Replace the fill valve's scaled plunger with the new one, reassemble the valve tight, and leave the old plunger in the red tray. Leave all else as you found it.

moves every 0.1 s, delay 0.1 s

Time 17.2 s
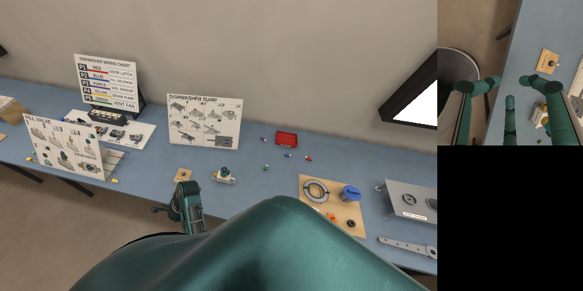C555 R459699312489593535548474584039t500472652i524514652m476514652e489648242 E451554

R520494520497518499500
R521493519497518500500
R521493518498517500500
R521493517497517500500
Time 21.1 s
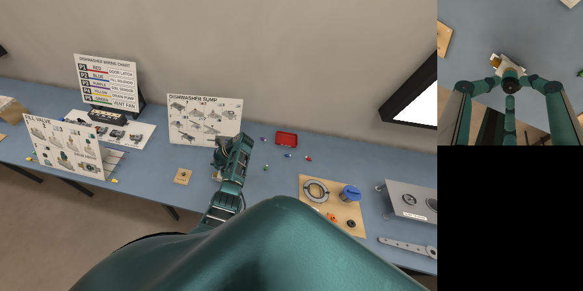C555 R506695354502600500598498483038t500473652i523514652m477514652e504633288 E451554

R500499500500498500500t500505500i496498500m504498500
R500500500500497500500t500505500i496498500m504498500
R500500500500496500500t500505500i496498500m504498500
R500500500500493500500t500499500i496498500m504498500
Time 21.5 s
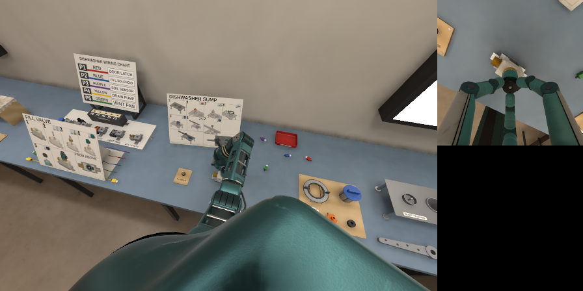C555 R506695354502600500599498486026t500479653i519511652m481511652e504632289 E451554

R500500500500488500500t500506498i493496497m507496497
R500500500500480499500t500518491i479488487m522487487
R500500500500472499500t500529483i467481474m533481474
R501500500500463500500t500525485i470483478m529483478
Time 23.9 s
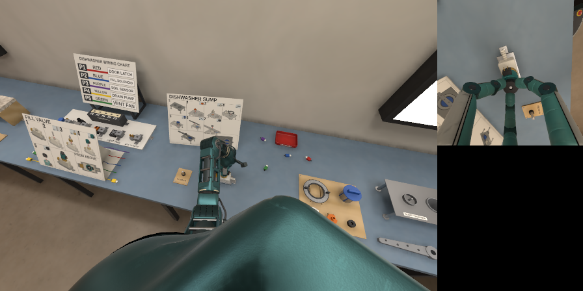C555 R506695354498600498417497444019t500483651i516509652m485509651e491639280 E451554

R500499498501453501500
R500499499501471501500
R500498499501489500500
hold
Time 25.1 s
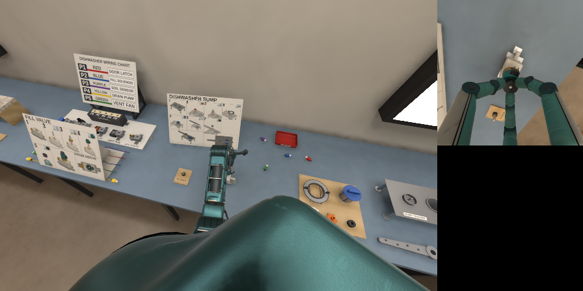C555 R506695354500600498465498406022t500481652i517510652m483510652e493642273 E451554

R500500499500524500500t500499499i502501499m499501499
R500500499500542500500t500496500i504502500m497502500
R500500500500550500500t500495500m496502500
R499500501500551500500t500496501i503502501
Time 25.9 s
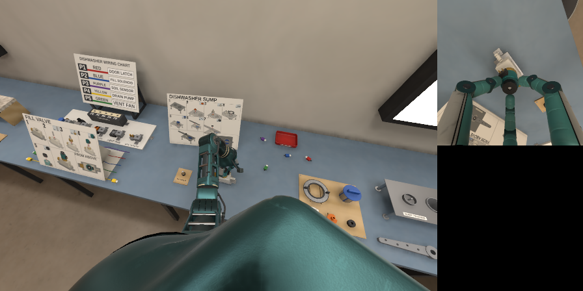C555 R506695354498600500400498492035t500474652i522513653m478513652e490635287 E451554

R500500500500551501500
R500500500499552500500
R500499500499552500500
R501499501500551500500
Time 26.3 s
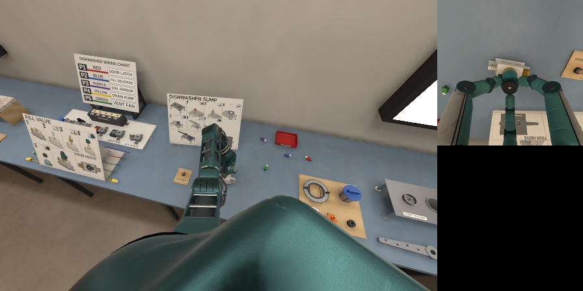C555 R506695354499600502423498564035t500474652i522513653m478513652e491625300 E451554

R501500500500551500500
R500499500500552501500
R500499500500552501500
R501499500500552500500
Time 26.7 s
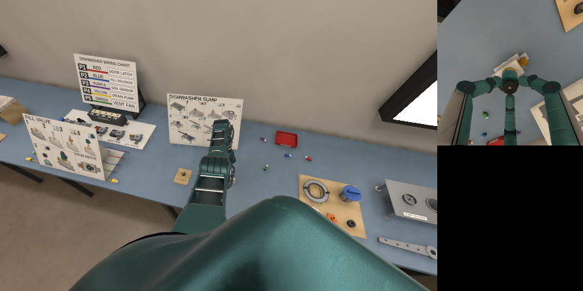C555 R506695354500600502491498600035t500474652i522513653m478513652e497614309 E451554

R501500500500551500500
R501501499501551500500
R500500500501552500500
R500500499501552501500
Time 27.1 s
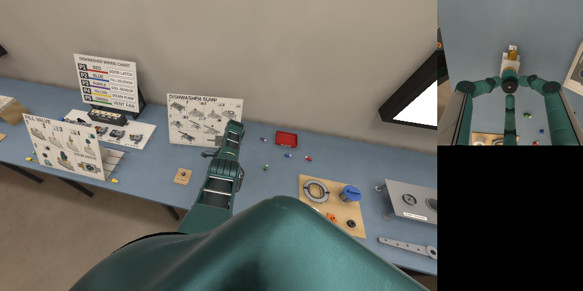C555 R506695354502600501563497578035t500474652i522513653m478513652e503617305 E451554

R500500500501551501500
R500501499500551500500
R500501499500552500500
R500501499501552500500
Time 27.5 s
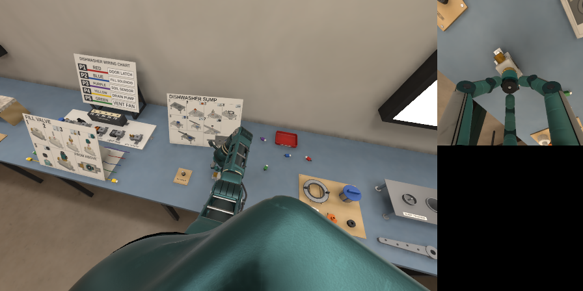C555 R506695354503600500599497511035t500474652i522513653m478513652e504629293 E451554

R500500500501551500500
R500500499500551500500
R499500499500552500500
R499501500501552500500
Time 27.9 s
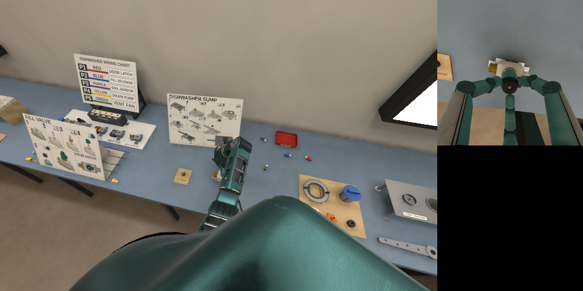C555 R506695354502600498578497438035t500474652i522513653m478513652e501637281 E451554

R500501500501551499500
R500500500500547499500
R499499500501530500500
R499500500
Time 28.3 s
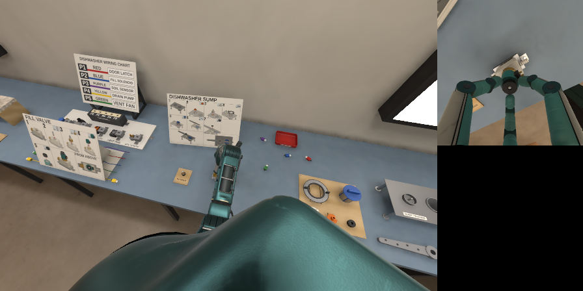C555 R506695354500600497514497401035t500474652i522513653m478513652e496642274 E451554

hold
hold
Rt500503500i497498500m501499501
R500501499499499500500t500505500i495497500m503498501
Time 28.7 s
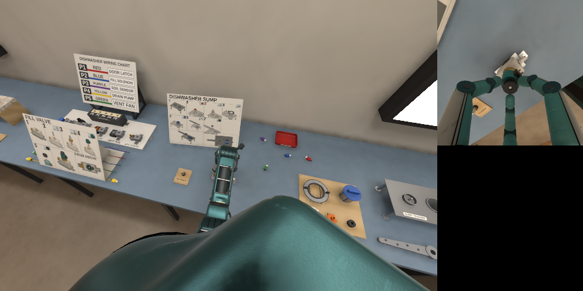C555 R506695354500600498505498400035t500474652i522513653m478513652e495642273 E451554

R500501499499498500500t500505500m504498500
R500500500500498500500t500505500i495497500m505497500
R500499500500496500500t500505500i495497500m505497500
R500500500500490500500t500499500i499500499m505497500
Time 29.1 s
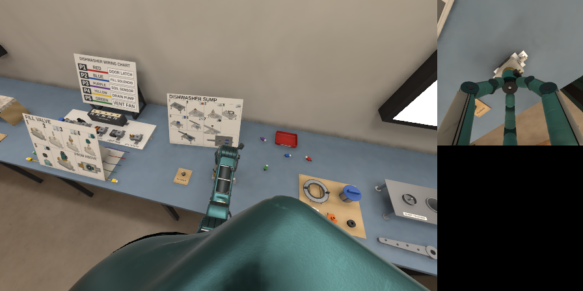C555 R506695354500600498507498400026t500479653i518511653m481511653e496642273 E451554

R500500500500474500500t500506498i492495496m507496497
R500500500500458500500t500519490i477486485m522487486
R500500500500450500500t500530482i465480473m533481473
R500500500500448500500t500532479i462478467m536479468
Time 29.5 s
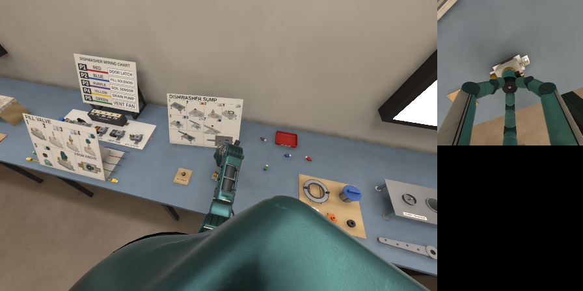C555 R506695354501600498543497410022t500480653i517510653m484509653e498641276 E451554

R500499500500448501500t500531480i463478468m536479469
R500499499500449501500i463478469
R500499499500449500500t500530481
R500499499499448500500
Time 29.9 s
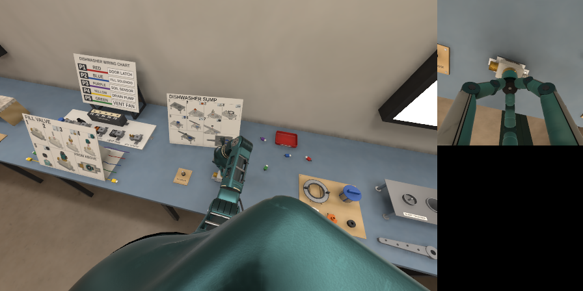C555 R506695354502600500594498466020t500482651i516509652m484509652e503635285 E451554

R500499499499448500500
R500499499499449500500
R501498499500449500500
R501498499500449500500
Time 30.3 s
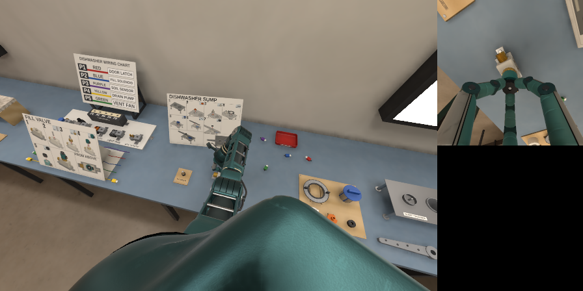C555 R506695354502600501591497542019t500482651i516509652m484509652e505624298 E451554

R500499500499449500500
R500498500499449500500
R501498500500449500500
R501499500500448500500
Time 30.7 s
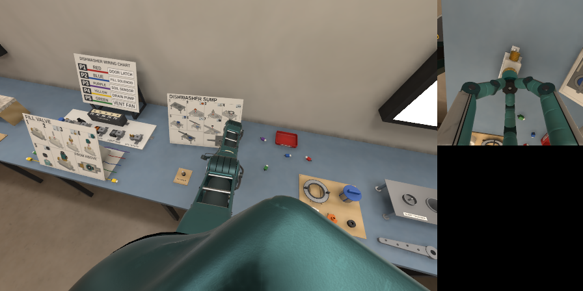C555 R506695354501600502536498593019t500482651i515509652m484509652e502613309 E451554

R501499500500448500500
R501499500500449500500
R500499500500449499500
R500499500500449499500
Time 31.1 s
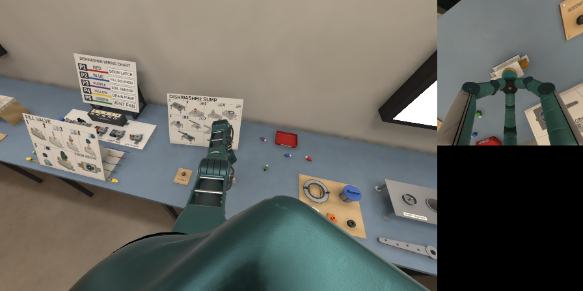C555 R506695354498600502460498592019t500482651i515509652m484509652e495617307 E451554

R500499501500449500500
R500499501500448500500
R500499501501448499500
R500499500501449500500i464479470m536479468
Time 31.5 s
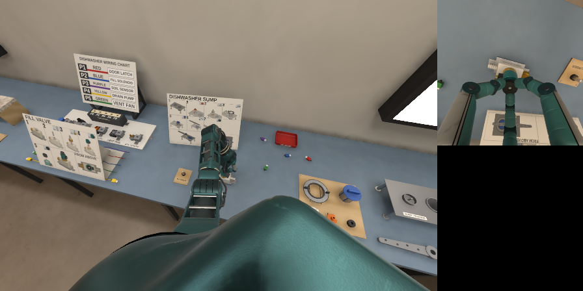C555 R506695354497600500407498538019t500482651i516509652m484509652e490629295 E451554

R500499501500449500500
R500499501500449500500
R500499500501448500500
R500499500501449500500
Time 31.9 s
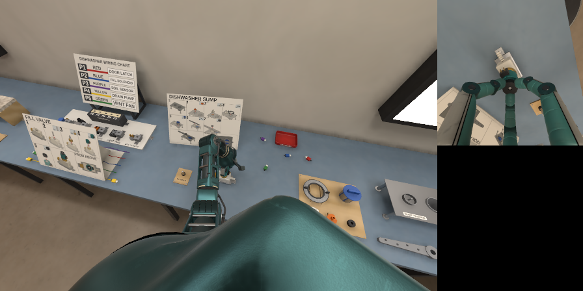C555 R506695354498600498407497462019t500482651i516509652m484509652e490637283 E451554

R499499500500449500500
R499499500500452500500
R500498500501470500500
R500498500501489500500
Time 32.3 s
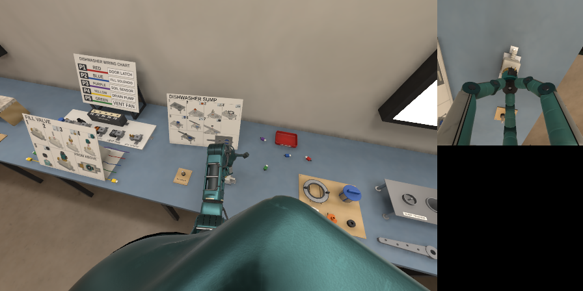C555 R506695354499600497458497409019t500482651i516509652m484509652e493641274 E451554

Rt500528483i466480473m534479471
Rt500522488i472484481m529483479
Rt500518491i478487486m523486485
R499499500500502500500t500506497i492495496m509495496
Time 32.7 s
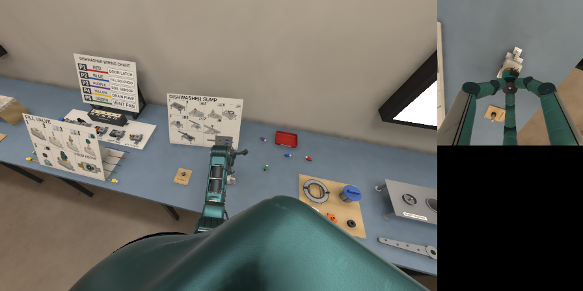C555 R506695354500600498468498405020t500482651i516509652m484509652e493642273 E451554

R499499500500503500500t500499500i500500499m501500500
R500499500500504500500i501500500m499500500
R500499500500508500500t500499500m499501500
R500500500500524500500t500499499i501500499m499501499
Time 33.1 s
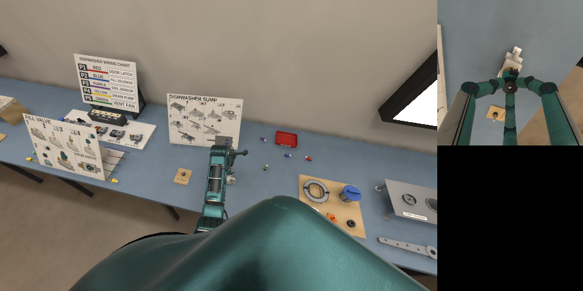C555 R506695354499600498464498407024t500480652i518510652m482510653e493642274 E451554

R500501499499542500500t500495499i504502499m496503499
R500501499499550500500t500494500i505503499m495503499
R499500500500552499500t500496501i504502501
R499500501500552499500i502501501
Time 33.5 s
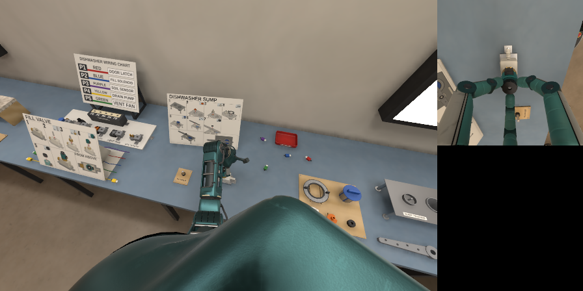C555 R506695354498600498422497438032t500475651i521512652m479512652e491640278 E451554

R500500500500552500500m500500501
R500500500500552500500
R500500500499551500500
R500499500499551500500
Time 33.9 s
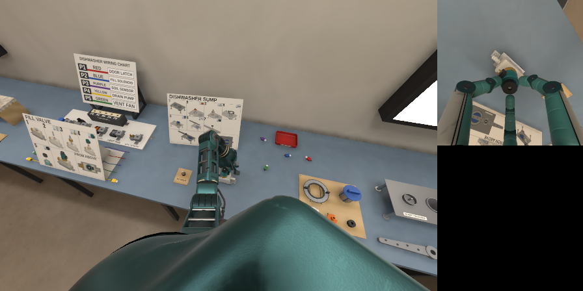C555 R506695354498600501401498512036t500474652i523513653m477513653e490633290 E451554

R500499500499551500500
R500500500500552500500
R501500500500552500500
R501499500500551500500
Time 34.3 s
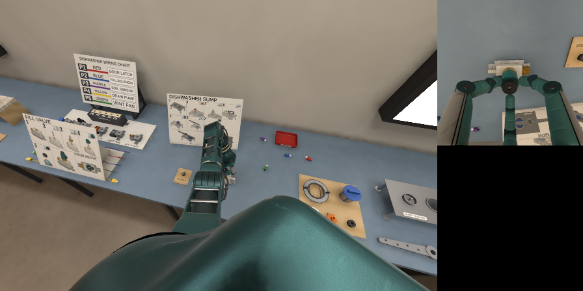C555 R506695354499600502437498578036t500474652i523513653m477513653e493622303 E451554

R501499500500551500500
R501500500500552500500
R500499500500552500500
R500499500500551501500
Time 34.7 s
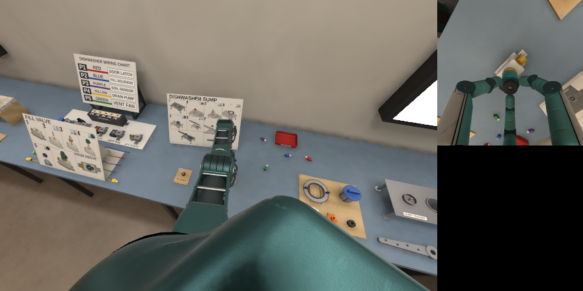C555 R506695354501600502510498599036t500474652i523513653m477513653e499612310 E451554

R501500500501551501500
R501500500501552500500
R500501499500552500500
R500501500500552500500
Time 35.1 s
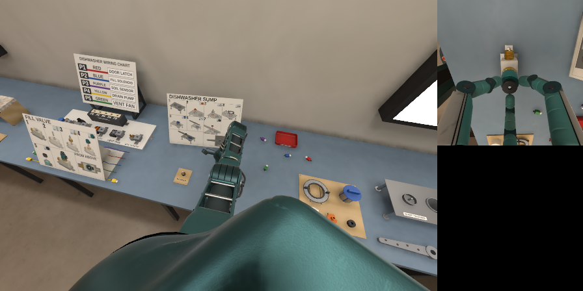C555 R506695354502600501577498564036t500474652i523513653m477513653e504620303 E451554

R500500500501551500500
R500500499501551500500
R500501499501552500500
R500501499501552500500
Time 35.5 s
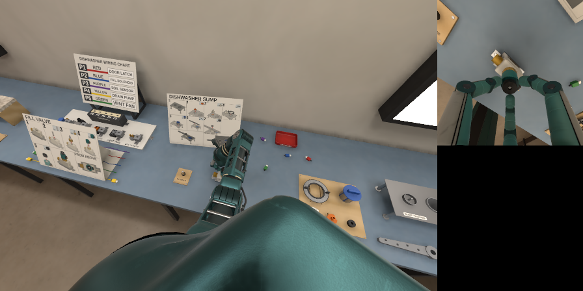C555 R506695354503600499600497492036t500474652i523513653m477513653e504631290 E451554

R500500499500551500500
R499500500500551500500
R499500500501551500500
R500500499501552499500
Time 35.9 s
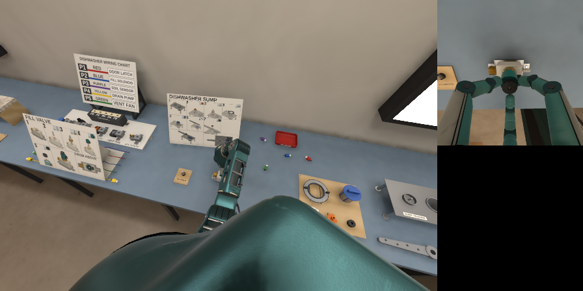C555 R506695354501600497565497424036t500474652i523513653m477513653e500639279 E451554

R500500499500548499500
R499500501501530500500
hold
hold
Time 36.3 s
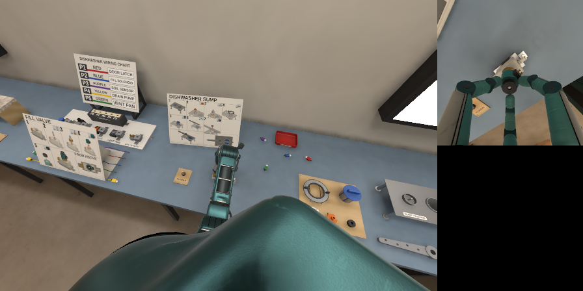C555 R506695354500600498506498400036t500474652i523513653m477513653e496642273 E451554

hold
R500500499t500505500i495497500m505497500
R500500499499499500500
R500500499499498500500t500505500m505497500
